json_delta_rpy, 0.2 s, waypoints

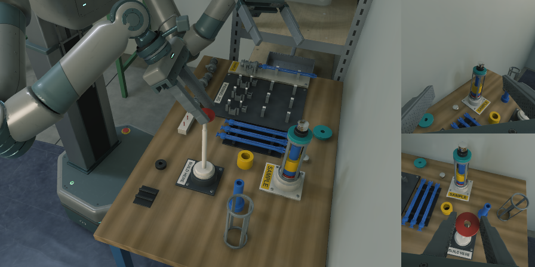R 646 -244 250, 57 17 -80, 28 -96 0, 44. L 703 51 303, 71 -61 -35, -57 -79 23, 128. Camera 939 -780 787, -35 61 -71, 87 50 1

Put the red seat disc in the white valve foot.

{"right": {"position": {"x": 0.0, "y": 0.3, "z": -2.5}, "rotation": {"roll": -0.1, "pitch": 0.2, "yaw": -0.3}, "grip": 0.30}, "left": {"position": {"x": -0.5, "y": -0.2, "z": 0.3}, "rotation": {"roll": 0.0, "pitch": -0.1, "yaw": 0.0}}}
